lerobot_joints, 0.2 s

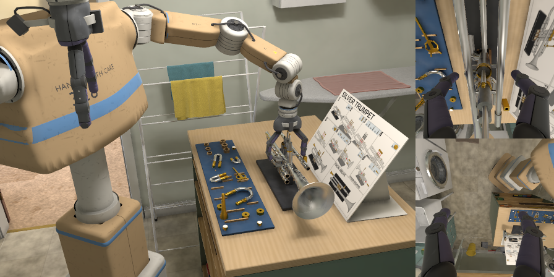R joints 163 27 -124 106 -84 61 28, 297 -260 569, 0 0 -100, -57 82 0, 126, tips 0 -74 146, 0 74 147. L joints 77 42 -111 51 -60 10 -43, 432 473 114, 0 0 -100, 83 56 0, 100, tips 0 59 146, 0 -58 147. Torso joints 718. Base. Camera 728 -716 784, -40 80 -44, 91 42 -6
{"right_j1.pos": 162.6, "right_j2.pos": 26.8, "right_j3.pos": -124.2, "right_j4.pos": 105.8, "right_j5.pos": -83.5, "right_j6.pos": 60.5, "right_j7.pos": 27.6, "right_grip.pos": 100, "right_thumb_x.pos": 0.0, "right_thumb_y.pos": -74.4, "right_thumb_z.pos": 146.1, "right_index_x.pos": 0.0, "right_index_y.pos": 73.6, "right_index_z.pos": 146.7, "left_j1.pos": 77.4, "left_j2.pos": 42.1, "left_j3.pos": -111.3, "left_j4.pos": 51.2, "left_j5.pos": -60.4, "left_j6.pos": 10.1, "left_j7.pos": -42.5, "left_grip.pos": 79, "left_thumb_x.pos": 0.0, "left_thumb_y.pos": 58.7, "left_thumb_z.pos": 146.3, "left_index_x.pos": 0.0, "left_index_y.pos": -58.0, "left_index_z.pos": 146.5, "t1.pos": 718.2, "forward.pos": 0.0, "left.pos": 0.0, "turn_left.pos": 0.0}

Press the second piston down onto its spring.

{"right_j1.pos": 162.6, "right_j2.pos": 26.7, "right_j3.pos": -124.2, "right_j4.pos": 105.7, "right_j5.pos": -83.5, "right_j6.pos": 60.6, "right_j7.pos": 27.6, "right_grip.pos": 100, "right_thumb_x.pos": 0.0, "right_thumb_y.pos": -74.4, "right_thumb_z.pos": 146.1, "right_index_x.pos": 0.0, "right_index_y.pos": 73.6, "right_index_z.pos": 146.8, "left_j1.pos": 74.5, "left_j2.pos": 39.9, "left_j3.pos": -112.0, "left_j4.pos": 46.6, "left_j5.pos": -57.9, "left_j6.pos": 11.6, "left_j7.pos": -43.6, "left_grip.pos": 79, "left_thumb_x.pos": 0.0, "left_thumb_y.pos": 58.6, "left_thumb_z.pos": 145.6, "left_index_x.pos": 0.0, "left_index_y.pos": -58.1, "left_index_z.pos": 146.2, "t1.pos": 717.9, "forward.pos": 0.2, "left.pos": 0.0, "turn_left.pos": 0.0}
